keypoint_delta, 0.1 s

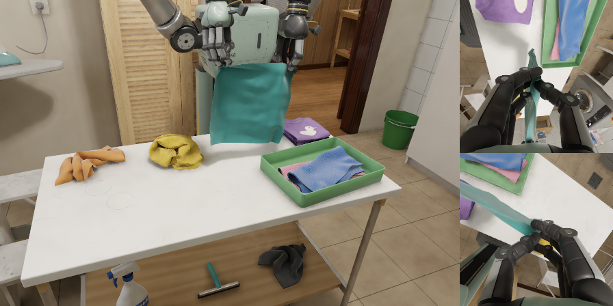R -12 245 909, 13 96 -25, -59 -13 -80, 0, tips 0 -2 142, 23 0 144, 0 14 149, -23 0 143. L 188 283 986, -7 97 -22, 40 -17 -90, 0, tips 0 4 143, 23 0 144, 0 -12 148, -23 0 144. Base. Camera 1374, 2 51 86, 100 -3 0

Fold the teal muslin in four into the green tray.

R501517498493502507495502505t500506497i500501500m500487495r500500500 L488494504524501505524502505t500493497i500499500m500511496r500501500 B500500500
